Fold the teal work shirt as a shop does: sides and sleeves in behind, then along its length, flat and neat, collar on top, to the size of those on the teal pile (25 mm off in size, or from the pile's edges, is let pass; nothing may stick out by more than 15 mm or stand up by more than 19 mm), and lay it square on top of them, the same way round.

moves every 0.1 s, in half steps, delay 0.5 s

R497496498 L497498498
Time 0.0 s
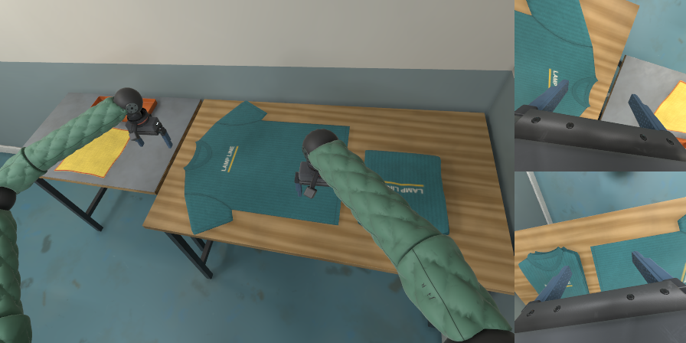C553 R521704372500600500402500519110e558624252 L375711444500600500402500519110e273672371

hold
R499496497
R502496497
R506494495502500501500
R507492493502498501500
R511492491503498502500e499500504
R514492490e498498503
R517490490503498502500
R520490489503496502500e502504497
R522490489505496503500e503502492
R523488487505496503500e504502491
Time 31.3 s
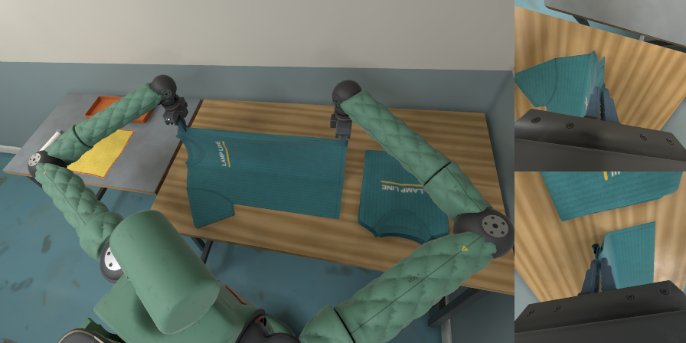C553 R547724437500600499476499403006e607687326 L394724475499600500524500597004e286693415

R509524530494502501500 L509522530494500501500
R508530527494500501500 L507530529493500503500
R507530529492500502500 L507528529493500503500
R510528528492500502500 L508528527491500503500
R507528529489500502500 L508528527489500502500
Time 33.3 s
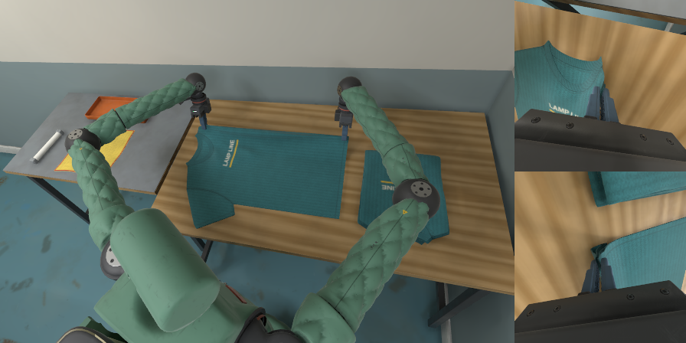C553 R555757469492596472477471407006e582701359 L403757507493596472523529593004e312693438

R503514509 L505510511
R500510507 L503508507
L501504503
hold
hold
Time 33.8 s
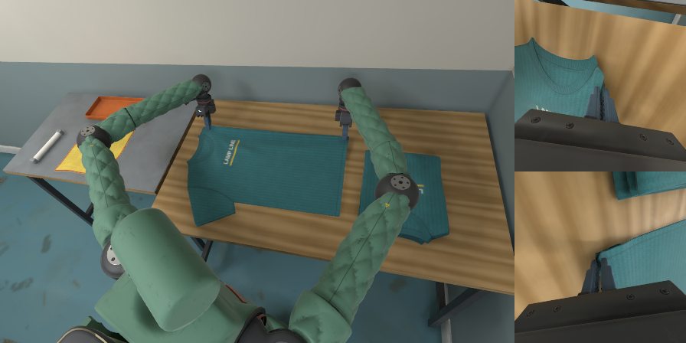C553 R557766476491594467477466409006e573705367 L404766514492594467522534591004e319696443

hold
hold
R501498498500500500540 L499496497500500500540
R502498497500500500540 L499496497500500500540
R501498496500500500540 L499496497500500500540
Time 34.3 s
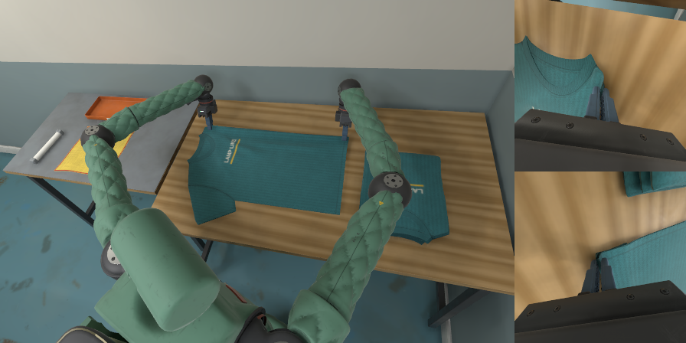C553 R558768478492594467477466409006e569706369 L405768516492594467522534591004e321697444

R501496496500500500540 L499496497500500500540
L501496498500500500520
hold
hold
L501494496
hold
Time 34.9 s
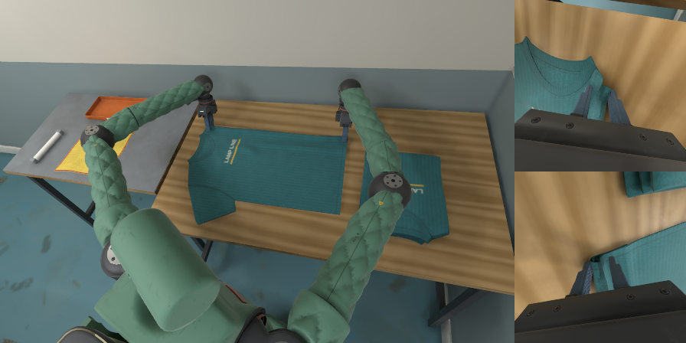C553 R558768478492594466477465409042e569706369 L405768516492594467522534591040e321697444

hold
hold
R497488493503500499500 L499488494502500501500
R497476491504500501500 L498476492504500501500
R497462483507500500500 L498462484506500499500
R496456478508500498500e515484489 L496454478508500498500
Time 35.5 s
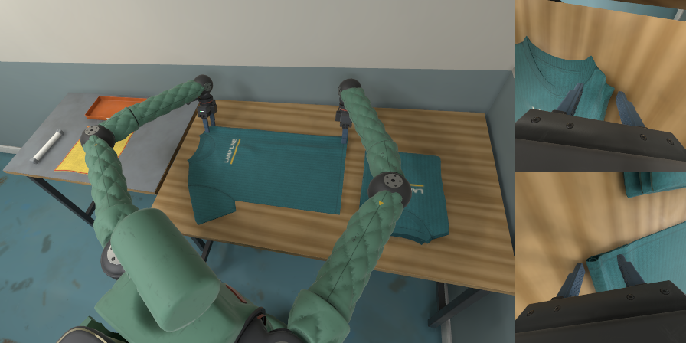C553 R558768478492594466477465409060e569706369 L405768516492594467522534591060e321697444

R491452470509500497500e525480478 L494452469509500497500
R490452462511500498500e534486472 L492452463511500498500
R488458453511500498500e539494464 L488458453511500498500
R487470448511500498500e539494464 L489466449512500496500
R485478441511500498500 L487476441512500496500
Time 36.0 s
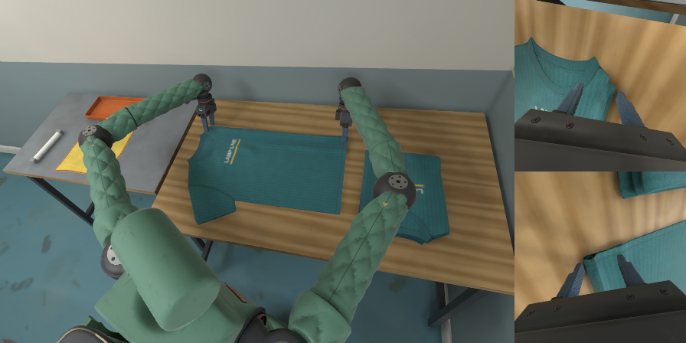C553 R557764477492595469477468408060e573705366 L404765515492595469522532592060e319696443

R483486435511500498500 L485486434511500498500
R482494427511500498500 L484494428509500497500
R481502422511500498500 L484502421509500497500
R478512415511500498500 L481512414511500498500
R476520411510500500500e542518439 L480518409511500498500
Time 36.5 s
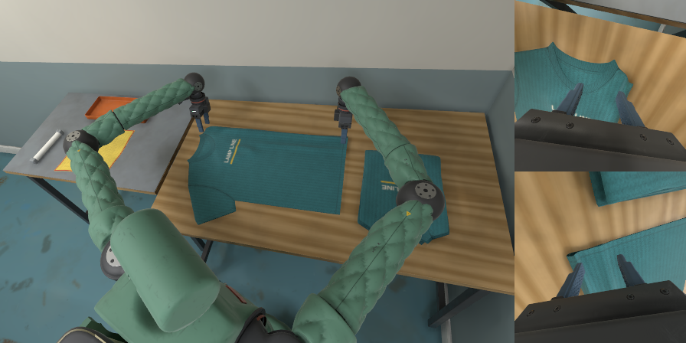C553 R555754467495597478476478405060e586699355 L402754505494598479523522595060e308693435

R475532401510500500500e541518436 L477528402509500497500
R474538395511500498500 L474536395509500497500e449510443
R475542398509500497500 L475542398509500497500e452506446
R477538409508500498500e527534443 L480538409509500497500
R482538427504500501500e519534457 L485538427507500497500
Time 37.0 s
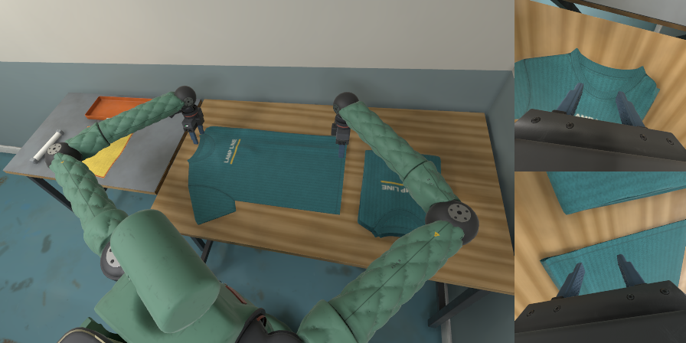C553 R550754449497599489476489404060e600701338 L398754487496599489523512597060e293696423

R487528448504500501500e511522473 L491524450
R494512474e503512488 L495512472e496500495
L498500489500500500500
R499498497
hold
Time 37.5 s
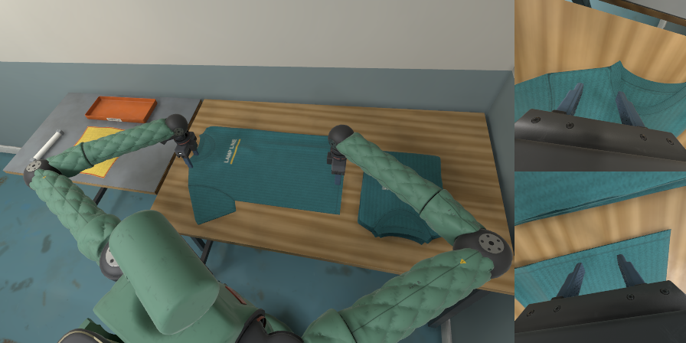C553 R543764425500600498476498403060e611705319 L392764462499600498524502597060e279698407

hold
hold
R501502498 L501502498
R501510498 L501510498
R501518498 L503518499
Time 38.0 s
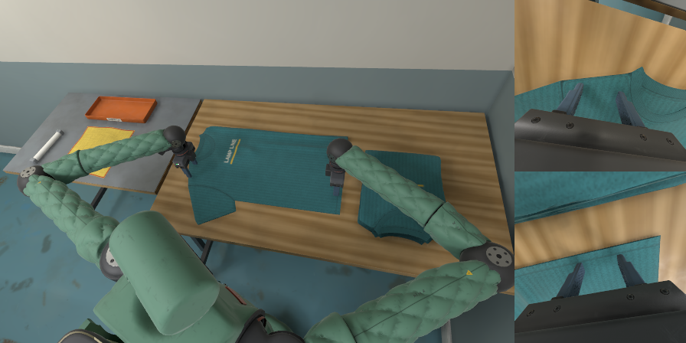C553 R542768418500600500476500403060e613708314 L390768455500600500524500597060e276699403

R500522500 L504520498
R502518501 L502516497
R501510498 L501510498
L499508497
R501506498 L499506497
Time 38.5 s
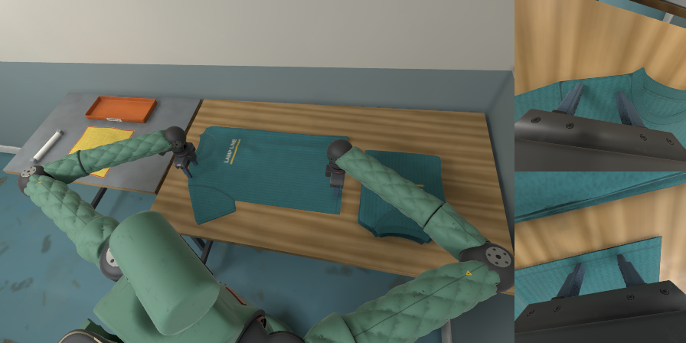C553 R542769418500600500476500403060e613708314 L390769456500600500524500597060e276699403

L499504497
R501504498 L499502497
hold
hold
hold
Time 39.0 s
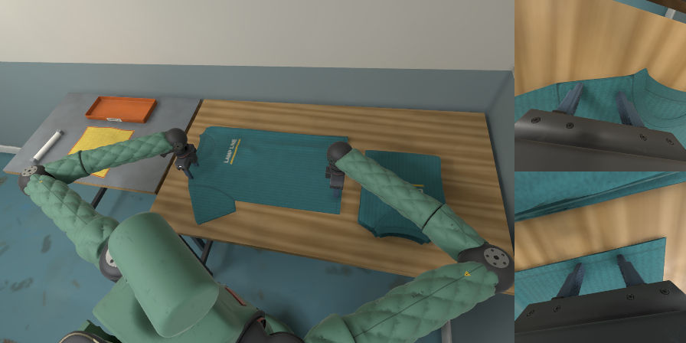C553 R542771418500600500476500403060e613710314 L391771456500600500524500597060e277699404

R501504498500500500490 L501502498500500500490
R504504508500500500490 L503502507500500500490
R507502522500500500490 L506502519500502500490
R509502530500500500490 L508502527499502502490
R510502528500500500490 L509502530502500501490
R508502517500500500490 L505500521502500501490
R503502507500500500490 L502500508500500500490
R500502500500500500490 L500500500500500500490
R501502498500500500490 L499502497500500500490
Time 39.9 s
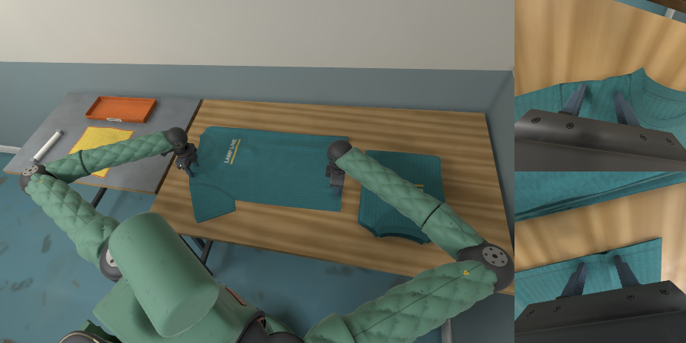C553 R542771420500600500476500403050e612710315 L391771457500600500524500597050e277699405

R502502497502500501490 L499502497500500500490
R502502497502500501490 L499502497500500500490
R502502497500500500490 L499502497500500500493
R499502497500500500495 L499502497500500500494
R499502497500500500495
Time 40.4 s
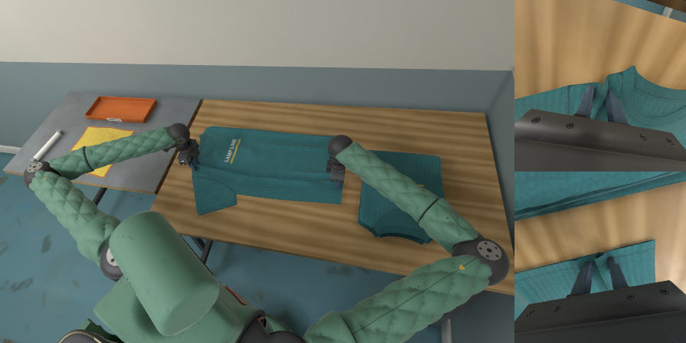C553 R543771425500600499476499403029e611710318 L392771462500600500524500597023e279699408

hold
hold
L499502497499498502490
R501502498500500500490 L499500497
R503498499499500497500 L499496497
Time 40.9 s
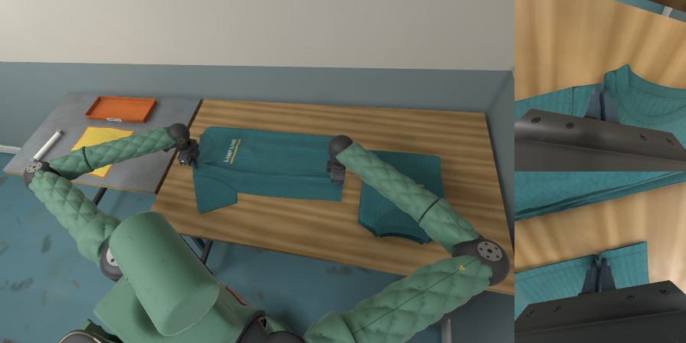C553 R543771425499600500476500403005e611710318 L392771462500600500524500597005e279699408

R503492499 L500492500
R503484502 L501484503
R504474505 L501474506
R505466511 L502466508
R507462514 L503462514
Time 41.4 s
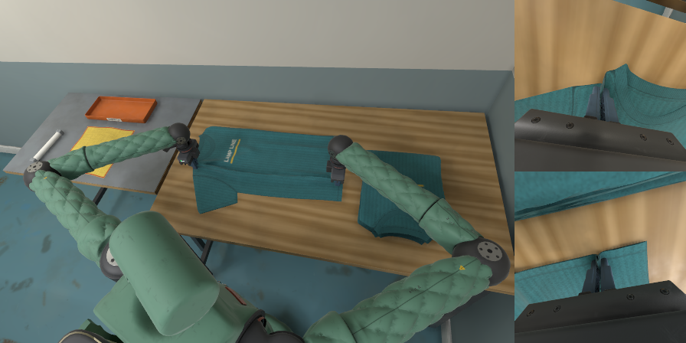C553 R543771425499600500476500403005e611710318 L392771462500600500524500597004e280699408

R508460520 L504458522
R511456527 L505456528
R512454532 L509454533
R510452536e483476532 L510452536
R510452538 L510450538e526492532
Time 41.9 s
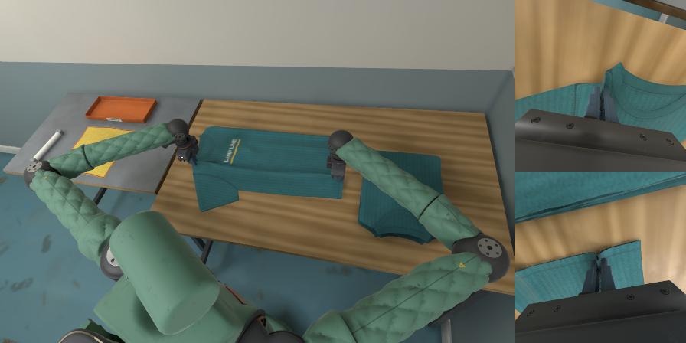C553 R544766427501600500476500403005e611708319 L393766464500600500524500597004e280699408

R510452538e481478535 L510450538e530498530
R511458537e480484537 L510456538e530504530
R512446540e479474539 L512448540
R511454537e479484539 L510452538
R510452538e475482536 L510452538502500501500
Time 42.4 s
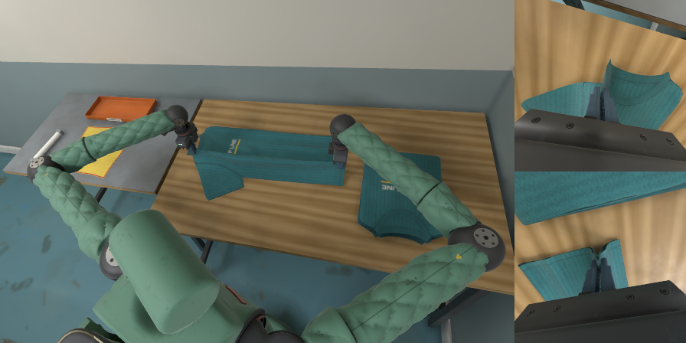C553 R546755435500600499476500403005e608703324 L394755473500600499524501597004e283697412

R510454538 L510452538
R510454538 L511454537
R512450540 L512450540
R513452538 L510452538
R510454538 L510450538
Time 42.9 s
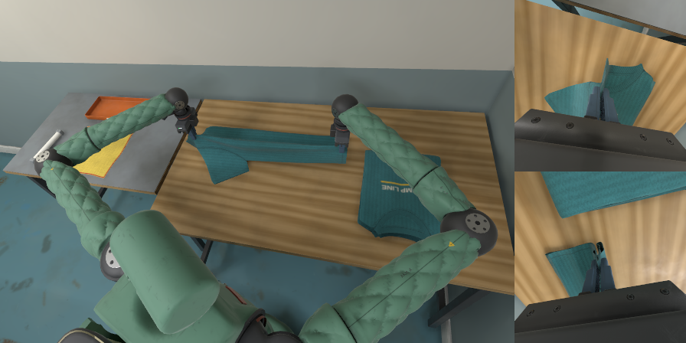C553 R549744446500600499476500403005e605697331 L397744483500600500524501597004e288695418

R511454537 L510452538
R510450538 L512452540
R510450538e465476541 L510452538e537480530
R508454537e462478545 L511452537
R511452537e461478543 L510450536
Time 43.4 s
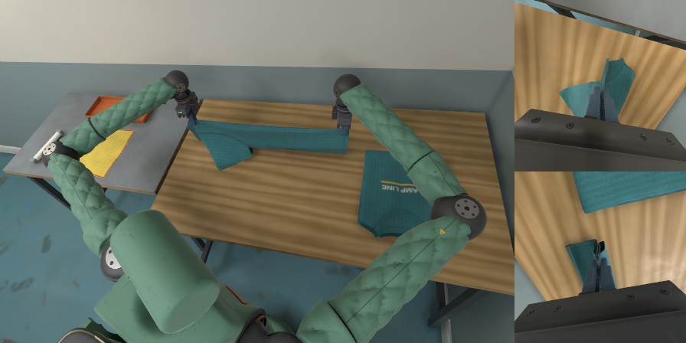C553 R552733457500600499476500403005e599691339 L400733494499600500524500597004e294693424

R511458534e462482537 L509456533
R510464528 L507462529
R508466524 L508466524
R506470519 L506470519
R505480511 L505478513
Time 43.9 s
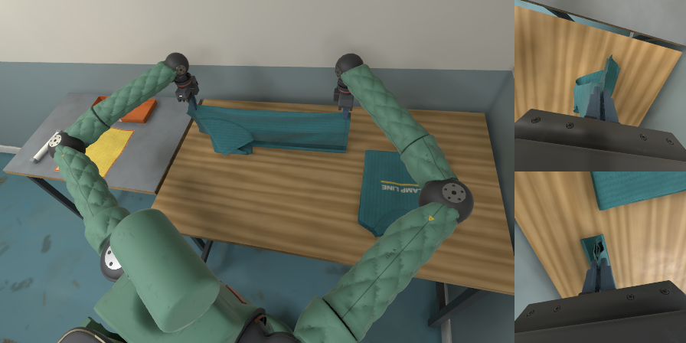C553 R554721467500600499476499403005e593685346 L402721505499600500524500597004e301688430

R503484507 L503482509
R502490504 L502488504
hold
hold
R501496496
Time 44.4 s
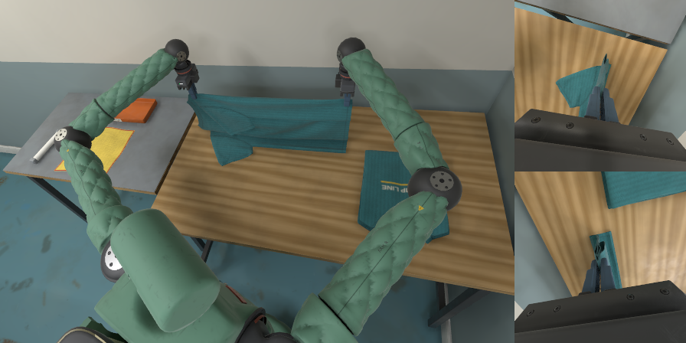C553 R556713475500600500476500403005e587679352 L404713512499600500524500597004e307685434

hold
hold
hold
R501496496
hold
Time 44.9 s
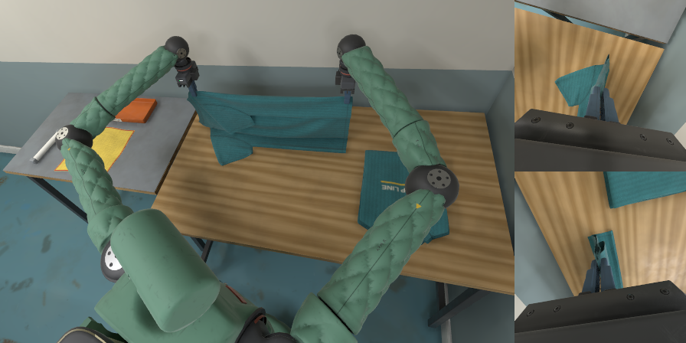C553 R556712476501600500476500403005e586679353 L404712513499600500524500597004e308685435

hold
hold
hold
hold
hold
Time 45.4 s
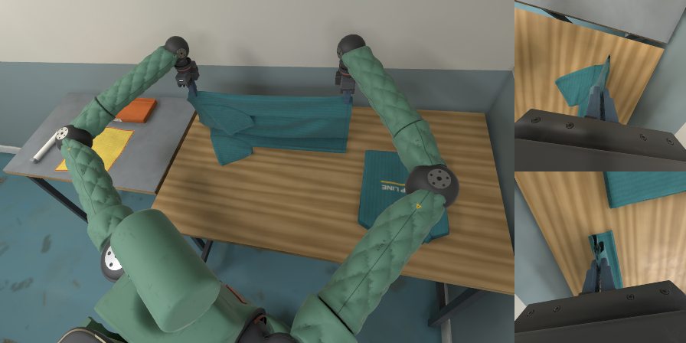C553 R556712476501600500476500403005e586679353 L404712513499600500524500597004e308685435

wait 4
R503498502 L501496503
R506498509 L503496509
R508498517 L504498515
R507498522 L505498518
R505500521 L505498518
R504500515 L505498513
R504502505 L503500502
R502504494 L500502493
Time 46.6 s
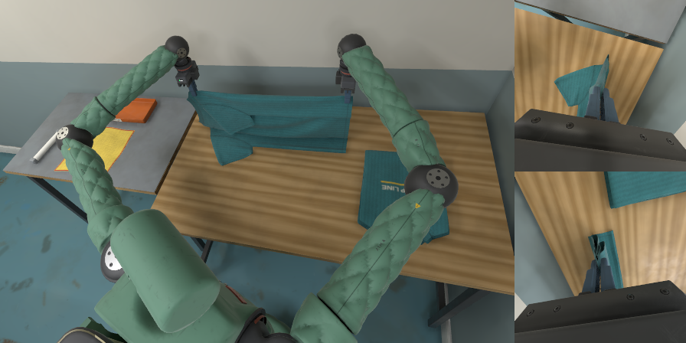C553 R557712477500600500476500403005e585679354 L405712514499600500524500597004e309685436

R498508484 L496506485
R496510481 L496510481
R495514475 L494514477
R495520472e507516497 L494520474
R494524469e509514494 L491522470
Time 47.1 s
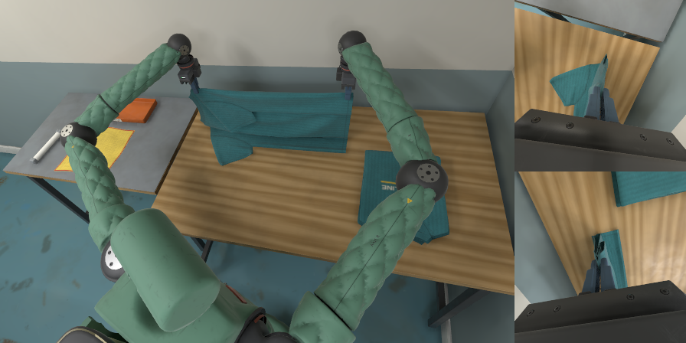C553 R558713482501600500476500403005e581679358 L406713519499600500524500597004e312685437

R495522468e510518492 L493522468
R495524465 L492526466
R493526464 L492526466
R493528464 L492526466
R494530467 L492526466
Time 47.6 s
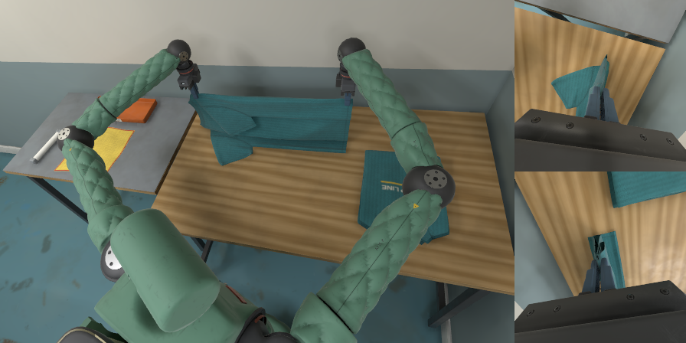C553 R557717477501600500476500403005e585681354 L404717514499600500524500597004e308686435

R494528467 L492526466
R494528467 L492528466
R492528466 L492528466
R494528467503500499500 L491528467503500499500
R492528466506500499500e515520481 L492528466506500499500
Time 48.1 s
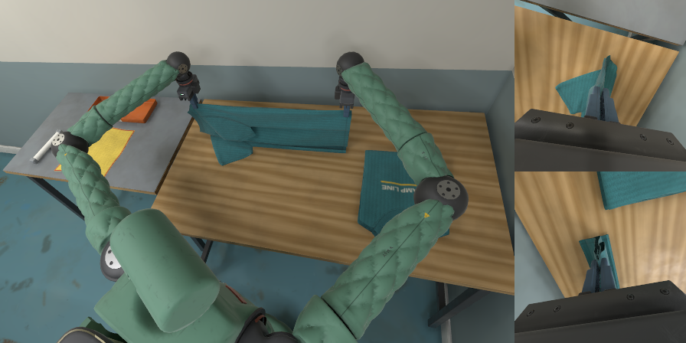C553 R555724469501600500476500403005e592685348 L402725506499600500524500597004e302689431

R495528465508500498500e517520478 L492526466507500497500
R493530464509500497500e516522480 L492528466508500498500
R492530466509500497500e517522475 L494530467511500498500
R494530467511500498500 L493530468514500497500e479508478
R494530467514500497500 L491530467515500496500
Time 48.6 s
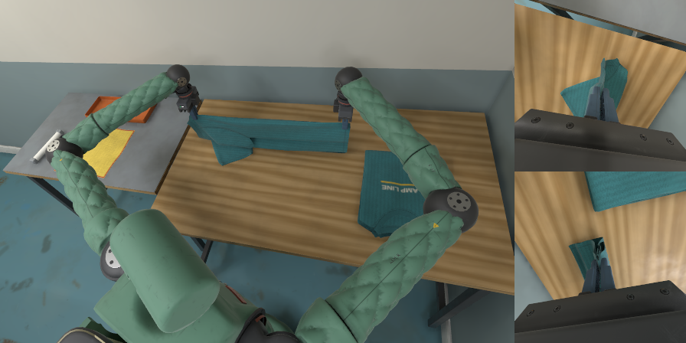C553 R553733461501600501476501403005e597691342 L400733498499600501524499597004e297692426

R494528467517500497500 L494524467515500496500
R492534466517500497500 L493532464515500496500
R494532467517500497500 L492532466517500497500
R494532467518500495500 L491530467517500497500
R492532466518500495500 L493532468518500495500
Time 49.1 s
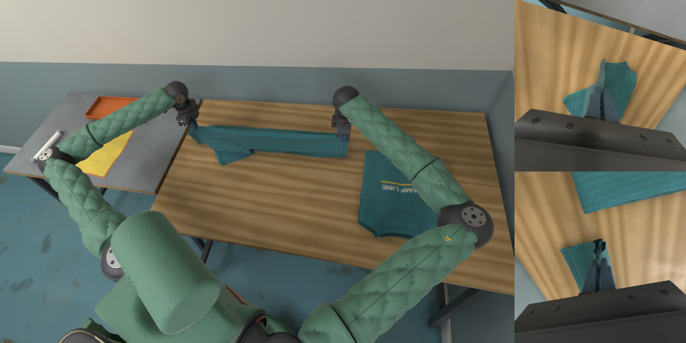C553 R552741453503600509476509403005e603694333 L398742490501600509524491597004e289695419

R494532467515500496500 L493532468516500494500
R494532467515500496500 L492532466515500496500
R494532467515500496500 L492532466514500497500
R492534466514500497500 L494530467514500497500
R494534467511500498500 L493532468511500498500
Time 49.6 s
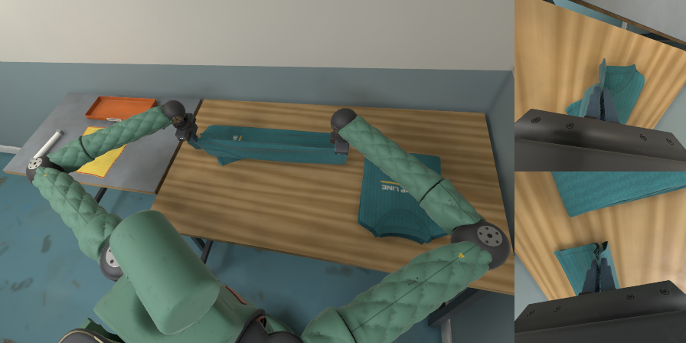C553 R550749445506597523477524406005e609699323 L396750482505597523523476594004e281697411

R493530471508500498500 L493530471508500498500
R495528472506500499500 L492528473507500497500
R494524477506500499500 L495522475
R497520479 L496518478503500499500
R497514483 L497514483
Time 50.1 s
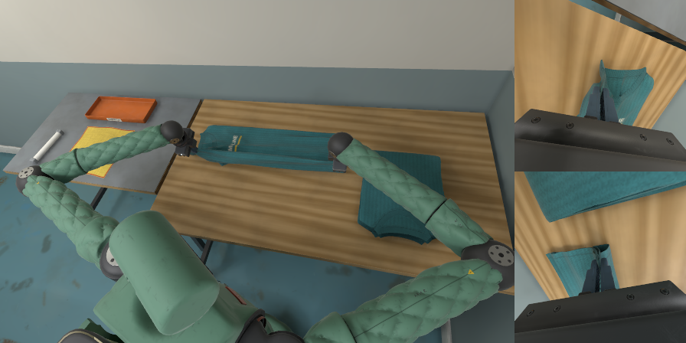C553 R548759437510593536478537410005e614706313 L394759474508593536522463590004e275698402

R499510487 L498510489
hold
L498498496
hold
L499496497
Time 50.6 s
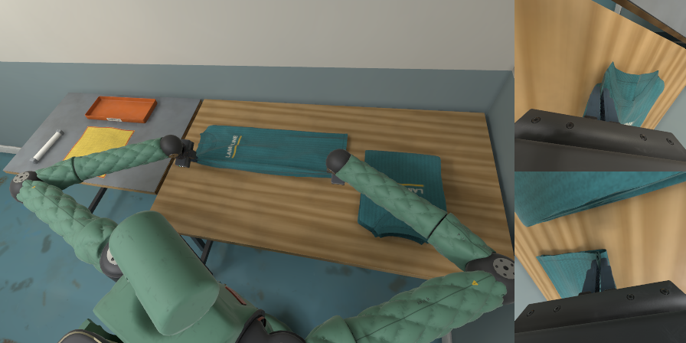C553 R546766431511591541478542412005e616711307 L393766468510591540521458588004e272698397

hold
hold
hold
R501498496 L499496494
R500498493 L498496492
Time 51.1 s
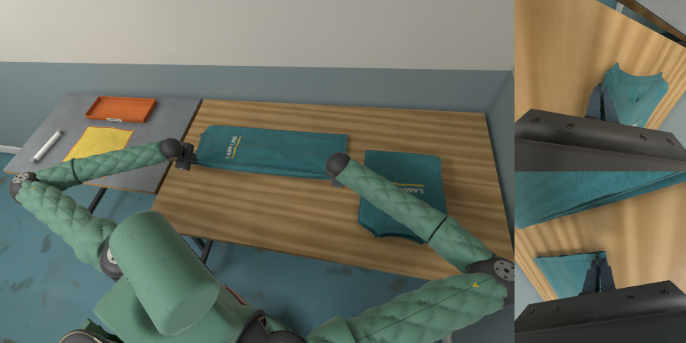C553 R546768430511591541478542412005e616712306 L392768466510591541522458588004e272698396

R500498490 L498496489
R500496490 L498496489
R498496492 L500496490
R498496492 L498498492
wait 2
L501496496
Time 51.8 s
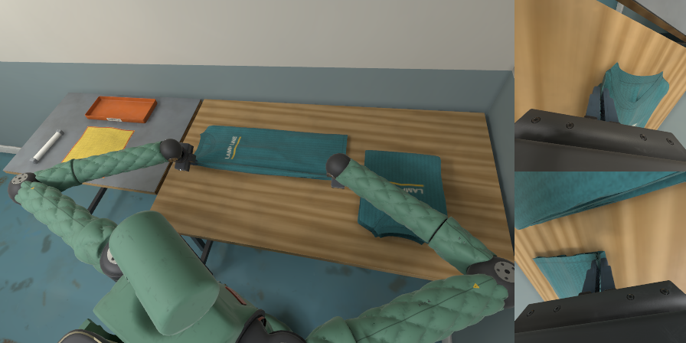C553 R545768429511591541478542412005e616712306 L392768465510591541521458588004e271698396

hold
hold
hold
R501498498
hold
hold
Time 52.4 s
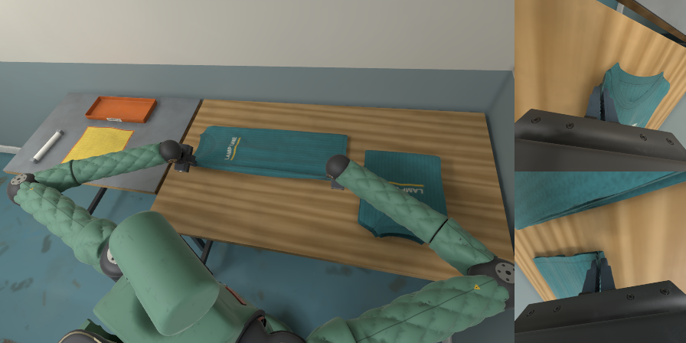C553 R545768428511591541478542412005e616712305 L392768464510591541521458588004e271698395

R501498498
hold
hold
R501496498500500500540 L501496498500500500540
R501496498500500500540 L501496498500500500540
R501496498500500500540 L499496497502500501540
R499498497500500500539 L499496497502500501529
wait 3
